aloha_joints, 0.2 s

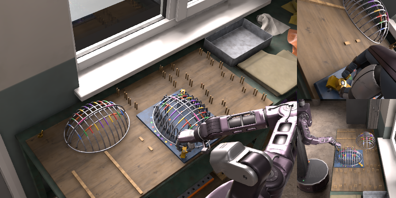R joints 82 74 -112 117 52 -32 34, 437 -245 52, 0 0 -100, 88 47 0, 6, tips 8 27 103, 14 55 105, 6 36 60, -8 33 52, -18 32 47. Torso joints 713. Base. Camera -126 438 1269, 52 -45 -73, -63 -78 3
[1.430, 1.293, -1.950, 2.037, 0.909, -0.550, 0.588, 0.07, 0.008, 0.027, 0.103, 0.014, 0.055, 0.105, 0.006, 0.036, 0.060, -0.008, 0.033, 0.052, -0.018, 0.032, 0.047, 0.713, 0.000, 0.000, 0.000]

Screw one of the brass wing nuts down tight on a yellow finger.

[1.575, 1.284, -2.075, 1.980, 1.263, -0.475, 0.142, 0.21, 0.015, 0.017, 0.105, 0.012, 0.058, 0.106, 0.005, 0.037, 0.063, -0.008, 0.034, 0.055, -0.018, 0.033, 0.049, 0.711, 0.000, 0.000, 0.000]
